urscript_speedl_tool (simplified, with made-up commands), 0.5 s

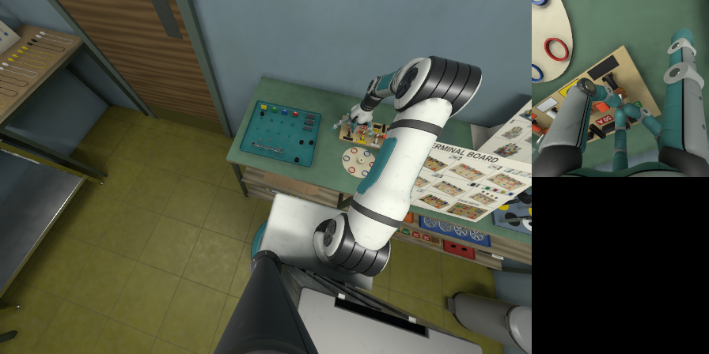R 450 771 577, 1 100 1, 23 -2 97, 9, tips 0 -12 132, 100 -32 140, 8 11 132, -7 10 132, -99 -32 141. Base. Camera 818, 0 93 36, 100 0 0

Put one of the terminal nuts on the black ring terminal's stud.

speedl(in_tool([0.000, 0.000, 0.022, 0.00, 0.00, 0.00]), a=5)
rq_move(255)
set_thumb([0.000, 0.000, 0.000])
set_index([0.000, 0.000, 0.000])
set_middle([-0.001, -0.002, -0.002])
set_ring([0.000, 0.000, 0.000])
set_little([0.000, 0.000, 0.000])
set_base([0.000, 0.000, 0.000])
